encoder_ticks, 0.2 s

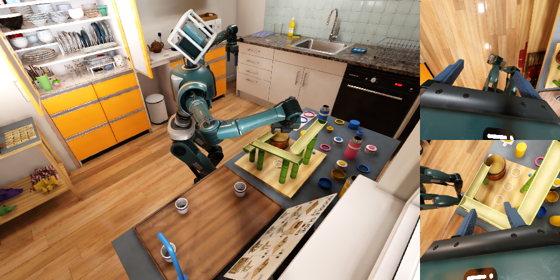R joints 102 79 -87 82 -56 95 109, 440 -416 322, 10 55 -83, 98 -17 1, 61. L joints 148 80 -112 119 -63 115 -117, 302 359 388, 1 0 -100, 34 -94 1, 110. Torso joints 364. Base. Camera 131 -1189 896, -2 79 -62, 100 -3 -6
3205,2945,1061,2984,1405,3124,3291,61,3731,2955,777,3401,1333,3359,722,110,364,0,0,2048

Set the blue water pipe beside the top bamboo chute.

3188,2996,1071,2995,1435,3197,3163,61,3731,2955,777,3401,1333,3359,722,110,364,0,0,2048
